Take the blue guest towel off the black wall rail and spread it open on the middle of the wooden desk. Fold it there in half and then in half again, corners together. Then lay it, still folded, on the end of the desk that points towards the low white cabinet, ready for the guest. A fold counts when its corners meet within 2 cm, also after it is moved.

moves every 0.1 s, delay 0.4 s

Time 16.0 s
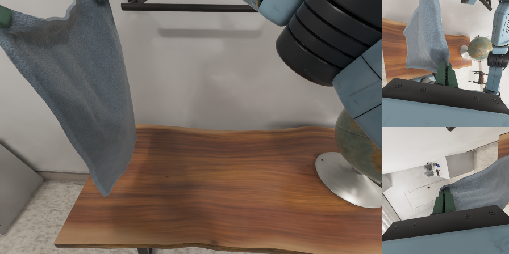C545 R450516367412545515545589497003e540515301 L446516308559571538580451465003e363524257

hold
hold
hold
hold
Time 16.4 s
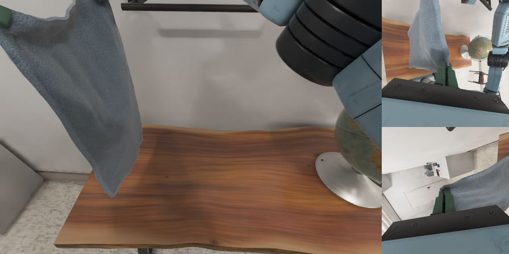C545 R450516367412545515545589497003e540515301 L446516308559571538580451465003e363524257

hold
hold
hold
hold
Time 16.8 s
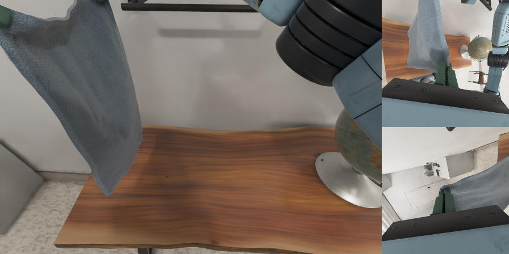C545 R450516367412545515545589497003e540515301 L446516308559571538580451465003e363524257

hold
hold
hold
hold
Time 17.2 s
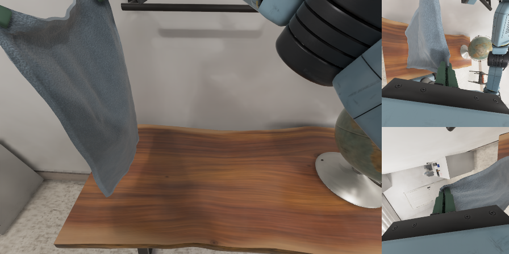C545 R450516367412545515545589497003e540515301 L446516308559571538580451465003e363524257

hold
hold
hold
hold
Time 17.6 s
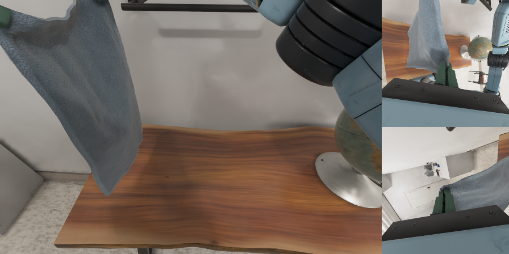C545 R450516367412545515545589497003e540515301 L446516308559571538580451465003e363524257

hold
hold
hold
hold
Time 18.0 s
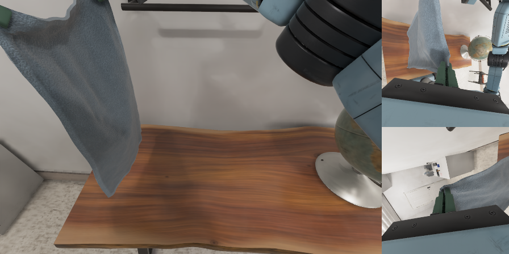C545 R450516367412545515545589497003e540515301 L446516308559571538580451465003e363524257

hold
hold
hold
hold
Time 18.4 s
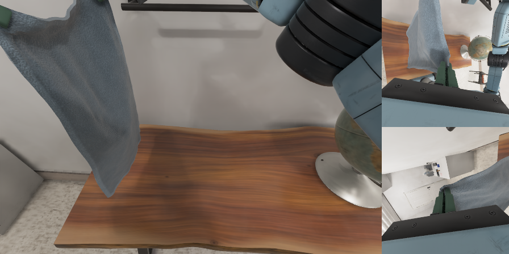C545 R450516367412545515545589497003e540515301 L446516308559571538580451465003e363524257

hold
R500506500 L501506500497498503500
R501514500 L501514500493497508500
R503522500 L502523500489496513500e508489518
R505529501 L504530500486494515500
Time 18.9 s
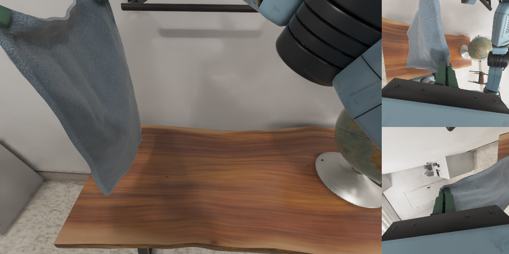C545 R450516367412545515545589497003e540515301 L446516308559571538580451465003e363524257

R510538499499500497500e521517507 L511538499486494516500
R519545498498500494500e527515506 L519544499487495516500
R531544498498499490500 L530543499493498510500
R539542498497499486500 L539540498499501504500
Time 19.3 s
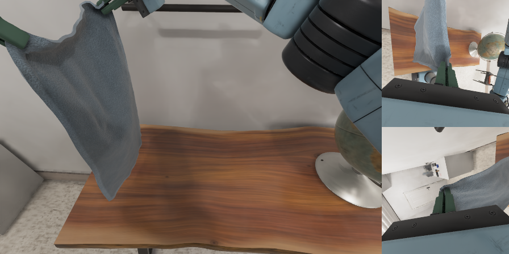C545 R451523367412545515545589497003e544519303 L447523308547583532588460475003e365522262

R543539497497499483500 L543538496503502499500
R545538497496499482500e521497500 L545537497504503497500
R546537497496499482500e520496498 L546536497505504496500e526504530
R546536497497499482500e518497498 L547536498505504496500e529505531
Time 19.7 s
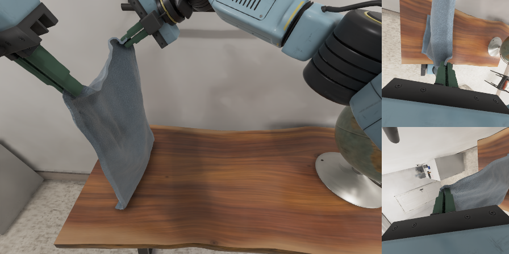C545 R459540366416553514553585496003e555526305 L455540308529593521595474485003e373518275

R546536497497499482500e516499498 L546535497505504496500
R547536497496499482500e514500498 L546536497505503496500
R546536498496499483500e512501498 L546536498506503496500
R546536498497499483500 L546536498506504497500
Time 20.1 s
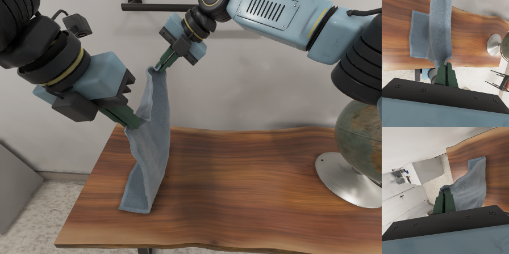C545 R478557365432573509572568492003e566526305 L474557306532592524594472480003e383520289

R546536497497499483500 L546536498505505497500
R546536497497499483500 L546536498505505496500
R545536497497499484500e509505498 L546537498506507497500
R545537498498499486500e509506499 L545537499506508498500
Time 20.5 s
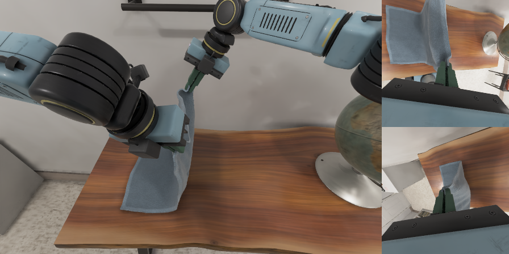C545 R499573364453588504588547490003e573526304 L495573305538588529591469473003e400525303

R545538498498499487500e510510498 L545538499507510498500
R543539497497499488500e507512499 L544538499507511498500
R543538497498499488500 L544539499507511498500
R543538498498500488500 L543539499506511498500e536525496
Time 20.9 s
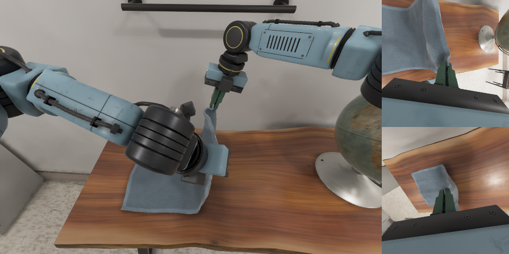C545 R522591362479598499597521490003e577529304 L518591303545583533587468462003e421538312

R544539498498500488500 L543539499506511499500e535522494
R544539498498499488500 L544539499507511499500e536524491
R544538497498499488500 L544539499507511498500e536524488
R543537497498499488500 L543538499506511498500
